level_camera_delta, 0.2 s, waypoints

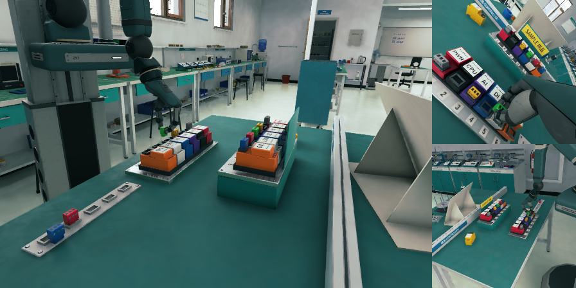R -149 237 799, -19 98 1, 91 18 -37, 10, tips 15 36 124, 20 61 126, 4 60 126. Base. Camera 1128, 1 34 94, 100 -3 0

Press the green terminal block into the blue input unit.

R505510516501500497490t502516495i500487496m500493497 B500500500
